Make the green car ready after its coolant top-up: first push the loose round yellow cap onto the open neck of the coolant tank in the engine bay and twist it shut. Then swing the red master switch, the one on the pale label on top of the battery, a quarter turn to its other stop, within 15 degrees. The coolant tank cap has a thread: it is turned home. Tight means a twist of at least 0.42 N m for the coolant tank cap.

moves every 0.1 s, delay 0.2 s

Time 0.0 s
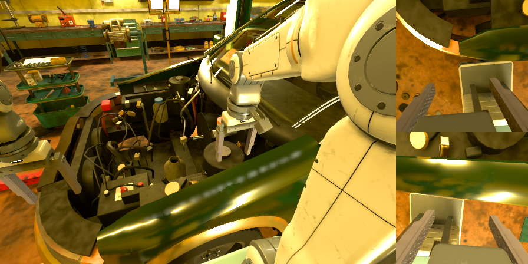C538 R526595341500600500596500529080e535507272 L417595309500600500596500529080e445507245

hold
R493506502
R481514506501500499500
R468525510501500497500
R458532514502500496500
R452537516502500495500
R449539517503500495500
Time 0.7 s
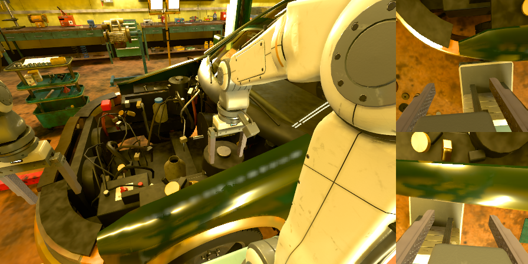C538 R519600343502600501596498529080e534507275 L417595309500600500596500529080e445507245

R448540517504501495500
R448540517504501495500
R448540517504501495500
R448540517504500495500
R448540517504500494500
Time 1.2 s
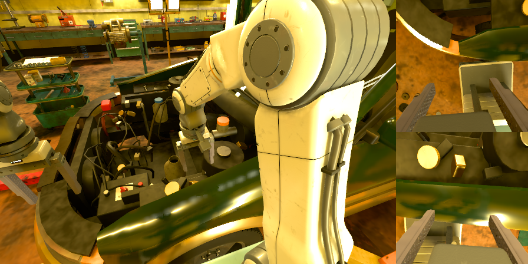C538 R498616350510599505595489528080e523511292 L417595309500600500596500529080e445507245

R449540517504500494500
R450541517504500494500
R453543517503500495500
R460546516503500496500
R470547515503500496500
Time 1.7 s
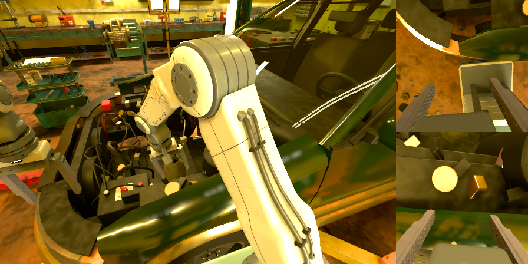C538 R477633357519598510594479527080e504523307 L417595309500600500596500529080e445507245

R482545512
R492541509502500498500
R499531506
hold
R501507501
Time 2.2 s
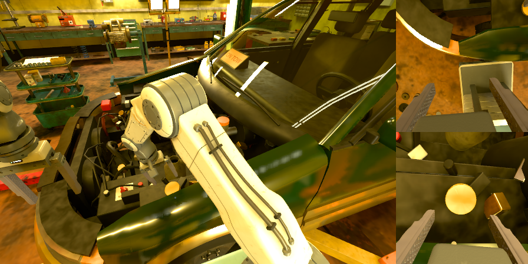C538 R467651362524596513593473526080e490539316 L417595309500600500596500529080e445507245

hold
hold
hold
R504512502505499501500
R507524504511497502500
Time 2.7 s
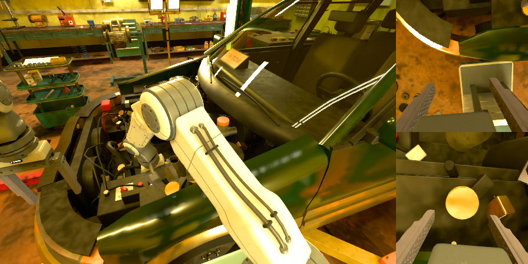C538 R468654363524596513593473526080e488541317 L417595309500600500596500529080e445507245

R509534505514496503500
R508535505514496504500
R507531504509497503500
R506527502505498502500
R504519502
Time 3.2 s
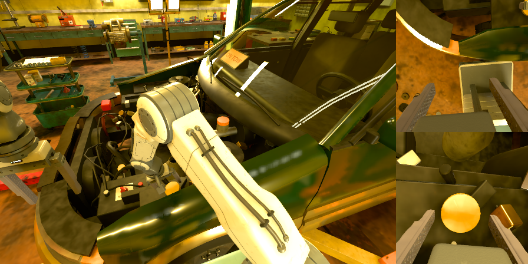C538 R471665365521594528593472525080e487544318 L417595309500600500596500529080e445507245

R504514502
R502508502
hold
hold
R500500500
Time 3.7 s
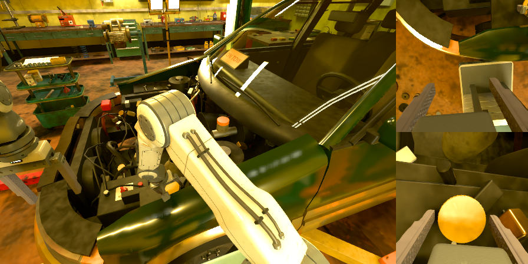C538 R472672366519593531593472526080e485548320 L417595309500600500596500529080e445507245

R500500500500500500460
R500500500500500500460
R500500500500500500460
R500500500500500500490
R500500500500500500490
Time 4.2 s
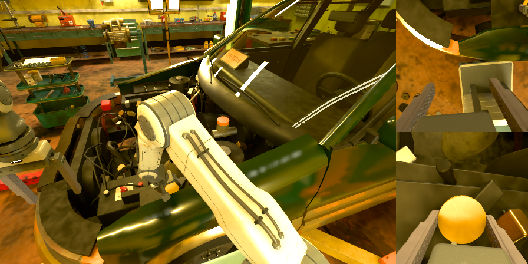C538 R472672366519593531593472526066e485549321 L417595309500600500596500529080e445507245

R500500500500500500490
hold
hold
hold
hold
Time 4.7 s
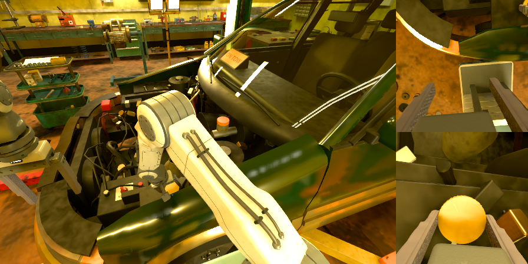C538 R472672366519593531593472526066e485549321 L417595309500600500596500529080e445507245

R499488500
R498475502499498501500
R495464512498493502500
R494462525496486503500
R493472542495480504500
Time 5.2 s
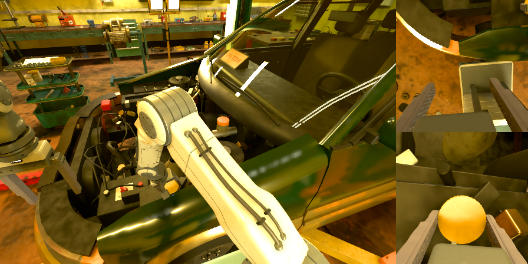C538 R472668366518593531592473527066e486546320 L417595309500600500596500529080e445507245

R493483554495475506500
R494493562496472507500
R494498565497469508500
R494499565498469508500
R494499564499469508500
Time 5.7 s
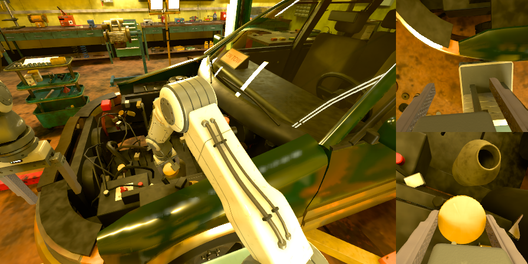C538 R469659385503596527582482555066e495543325 L417595309500600500596500529080e445507245

R494499560500473508500
R494499555501476507500
R495500547501481506500
R496499539501486504500
R498499525501492503500
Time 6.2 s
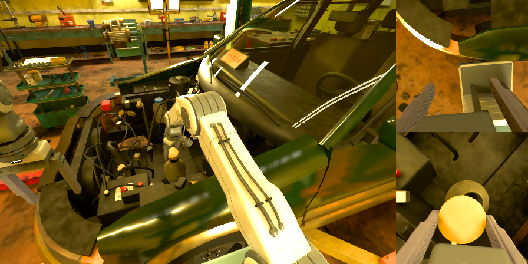C538 R467659410483596523556491582066e503556338 L417595309500600500596500529080e445507245

R499499513501496501500
hold
hold
hold
R501515498495499498500
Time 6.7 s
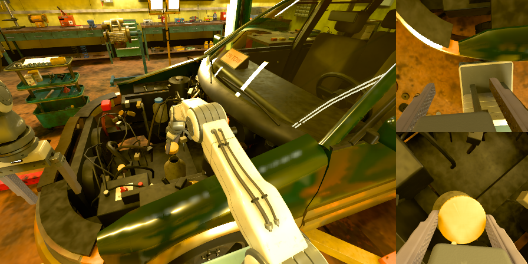C538 R466658418478595521548492587066e505566343 L417595309500600500596500529080e445507245

R503529497491499496500
R505539495489499495500
R505536496491499496500
R503529497
R501523499
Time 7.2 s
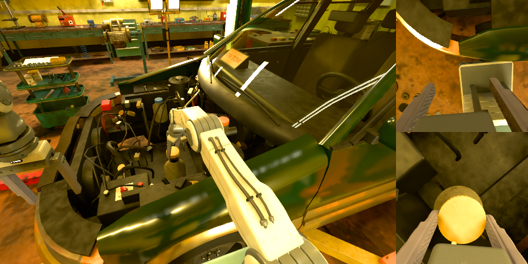C538 R467667417481597513547498588066e505577345 L417595309500600500596500529080e445507245

R500517500499500499500
R500513500
R500512500
R500512500
R500511500
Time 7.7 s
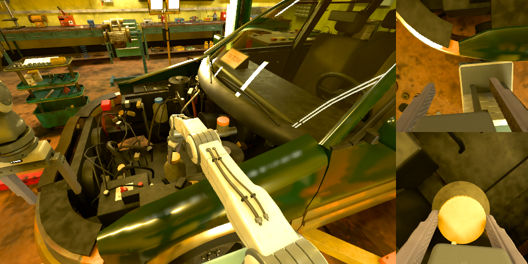C538 R468676417483598509546500589066e504590346 L417595309500600500596500529080e445507245

R500510500500501500500
R500506500500510500500
R500504501500521500500
R501504501500536500500
R501504501501547500500
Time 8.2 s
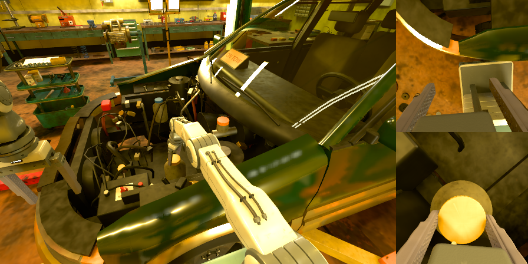C538 R468679417484598509551500586066e504594346 L417595309500600500596500529080e445507245

R501504501501554500500
R501504501500557500500
R501504501500558500500
R501504501500557500500
R501504501501549500500
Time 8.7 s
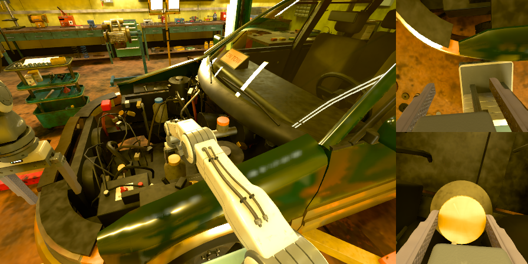C538 R468679417493598517593500536066e501587345 L417595309500600500596500529080e445507246

R501503501501539500500
R501503501501525500500
hold
hold
hold
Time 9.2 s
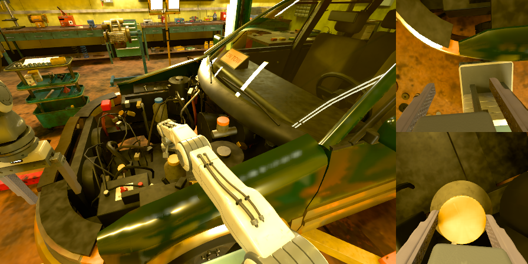C538 R468679417504598519598500479066e497594343 L417595309500600500596500529080e445507245

hold
R501502501500500500514
R500500501500498500500
R500500501501484500500
R499498500502467500500
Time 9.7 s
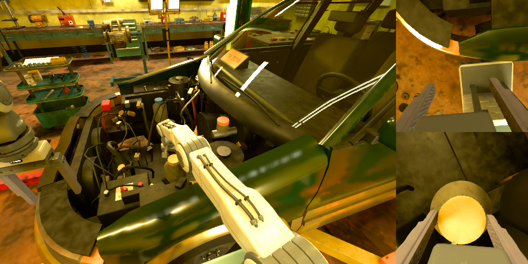C538 R468679417505598518597500477080e497595343 L417595309500600500596500529080e445507245

R500499500503450501500
R500500500503441501500
R500501500504436501500
R499501500504435502500
R499501499503434502500
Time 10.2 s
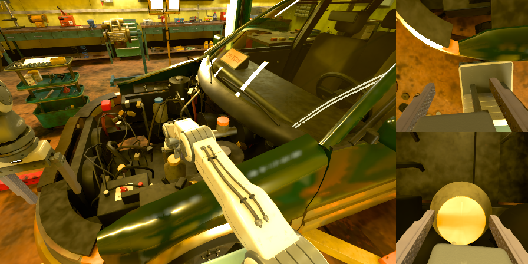C538 R468679417495598521597500523080e500585344 L417595309500600500596500529080e445507245

R499500499503432503500
R499501499502439503500
R499500499501457503500
R499500499501476502460
R500500499501490501460
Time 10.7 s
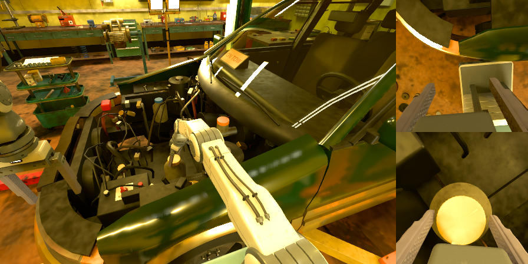C538 R468680417475596509533500594080e506589347 L417595309500600500596500529080e445507245

R500500500500497500460
R500500500500499500490
R500500500500504500490
R500500501500513500490
R501500501500525500500
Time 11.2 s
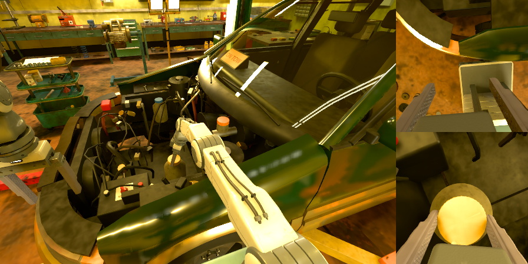C538 R467680416473596505520500598067e508596347 L417595309500600500596500529080e445507245

R501500501500537500500
R501500501500546499500
R501500501500551499500
R501500501500552500500
R501500501500552500500
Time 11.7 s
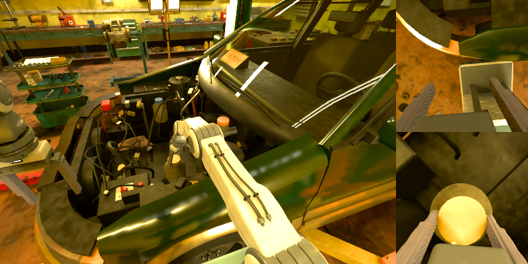C538 R467680417476596515553500585067e506585347 L417595309500600500596500529080e445507245

R501500501500552500500
R501500501500553500500
R501500500500553500500
R501500500500554500500
R501500500500550500500
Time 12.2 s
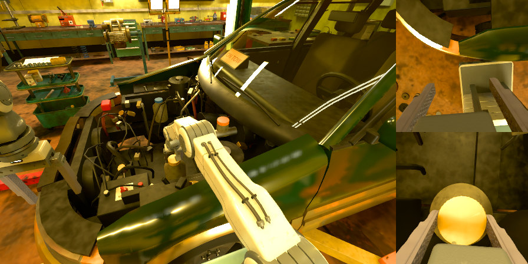C538 R468680417494596527598500520067e500580344 L417595309500600500596500529080e445507245

R501500500500542500500
R501500500500530500500
R501500500500517500500
hold
hold
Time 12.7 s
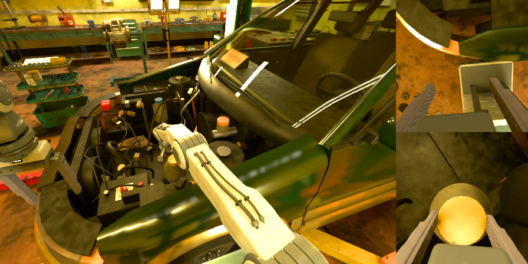C538 R468680417510596526593500463067e495590342 L417595309500600500596500529080e445507245

hold
hold
R500500500500500500513
hold
hold
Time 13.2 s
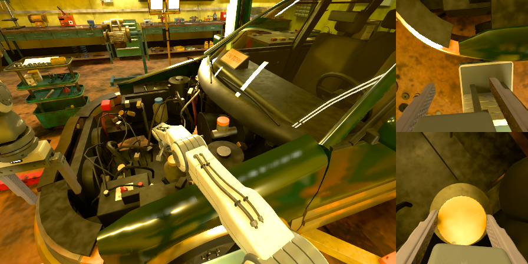C538 R468680417512596525590500457067e494592341 L417595309500600500596500529080e445507245

hold
R500500499500494500500
R500500500500480500500
R499500500500464500500
R499500500500450500500
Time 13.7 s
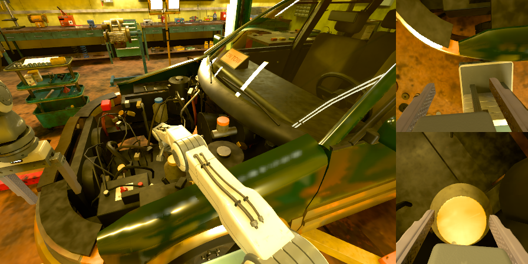C538 R468680417511596525592500460080e494592341 L417595309500600500596500529080e445507245

R499500500500442500500
R500499500500440500500
R499499500500439500500
R499499500500439500500
R499499500501439500500
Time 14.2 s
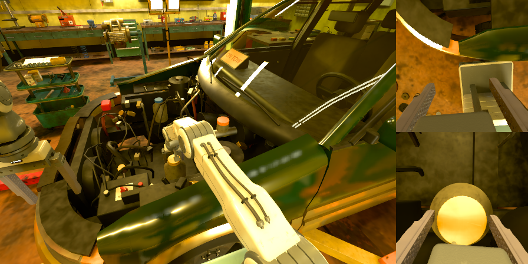C538 R468680417494596527597500522080e499581343 L417595309500600500596500529080e445507245

R499500499501439500500
R499500499501440500500
R499500499500451500500
R500500499500468500460
R500500499500484500460
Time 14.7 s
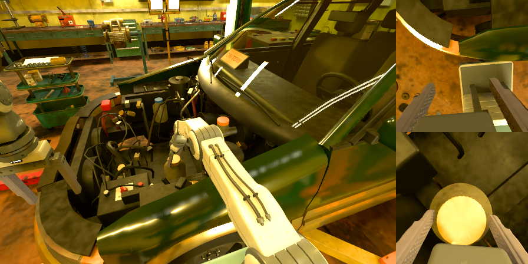C538 R467680417475596511540500592080e506586347 L417595309500600500596500529080e445507245

R500500499500494500460
R500500500500498500490
R500500500500500500490 L500500500500500500460
R500500500500506500490 L499508508500500500460
R501500501500515500500 L498519520500499500460
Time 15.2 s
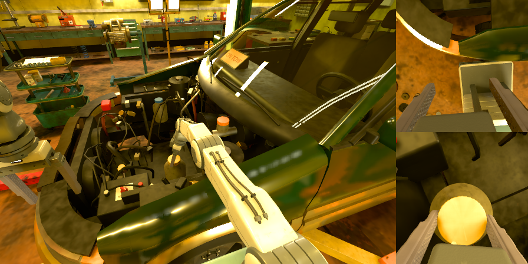C538 R467680416473596505520500598067e508596347 L417595309500600500596500529080e445507245

R501500501500527500500 L497533534500499500474
R501500501500538500500 L496542543500498500500
R501500501500545500500 L496547549
R501500501500548500500 L495549551500498500500
R501500501500549500500 L495550552501498500500
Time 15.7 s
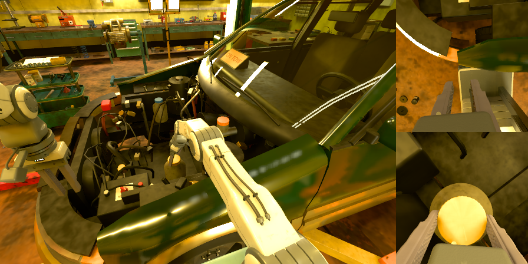C538 R467680417476596513549500587067e506588347 L416606320500600500595500531025e441509256

R501500501500549500500 L495550552501497500500
R501500501500550500500 L495550552501497500500
R501500500500550500500 L495550552501497500500
R501500500500550500500 L495551552501497500500
R501500500500550500500 L495550552501497500500
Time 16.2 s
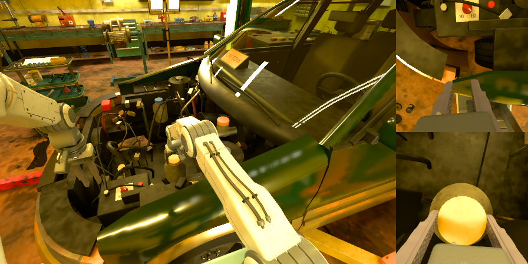C538 R468680417490596525594500535067e501581344 L414626341500600499594500534025e433519282

R501500500500545500500 L495550552501497500500
R501500500501538500500 L495551551
R501500500501526500500 L495553549501497501500
R501500500500516500500 L495555546
R501500500500508500500 L496555538501498500500
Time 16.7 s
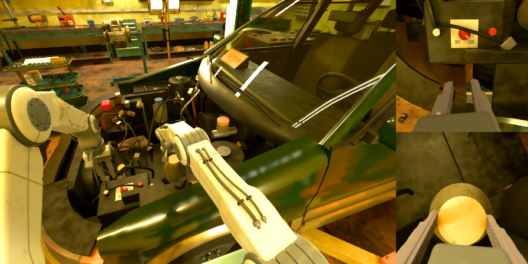C538 R468680417507596527597500476067e496586342 L412647362500600500593500538025e429538304

L497555530501498500500
L498551520
R500500499 L499545512
L499532506500499500500
L500518502
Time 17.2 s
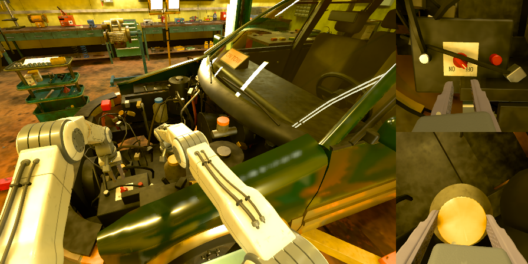C538 R468680417508596526595500470067e495589342 L411668375500600500592500540025e426562317

hold
L500501500
hold
hold
R500500499500502499513 L501505498
R500498499500501499500 L502511497
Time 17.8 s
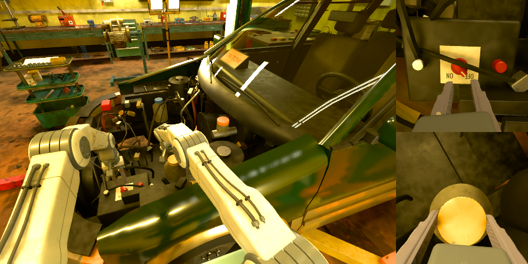C538 R468680417508596526595500470067e495589342 L411676377500600500591500541025e426569320

R500489499500500499500 L503516495
R501477499 L504518496
R502461496 L503517496
R504451491 L503517497
R509446480 L501515498
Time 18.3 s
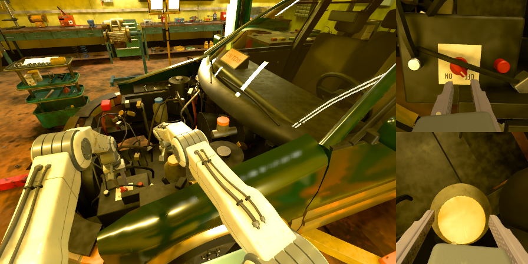C538 R468678417509596526595499469080e495586342 L411680376500600500591500541025e426571320

R514448470 L501515499
R518454462 L500516500
R520462459 L500518501
R518470461 L499516502
R516476467 L498511503
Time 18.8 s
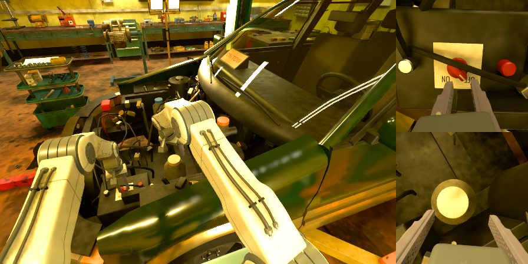C538 R472657409509596527595500469080e497559336 L412687375500600500591500541025e426575321

R510485478 L498506503
R506492488
hold
hold
R500500500
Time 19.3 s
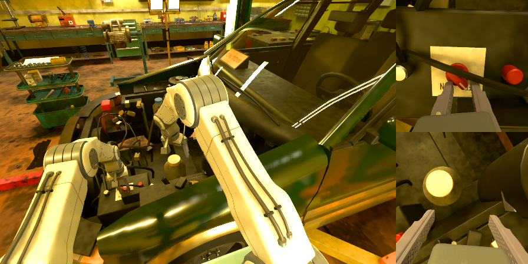C538 R477648397509596527595500469080e501543329 L412691376500600500591500541025e426580322

hold
L500500499
L499500497
L498500495500503500475
L496499494500508500500
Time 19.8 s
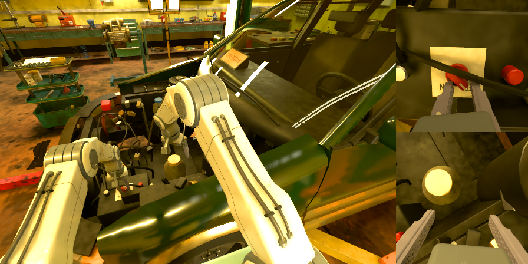C538 R478648396509596526595499469080e501543328 L412692376500600500591500541025e426580322

L494499495500518500500
L488499497501532500500
R500500500 L487499500501544501500
L487499503501551500500
L487499505501554500500
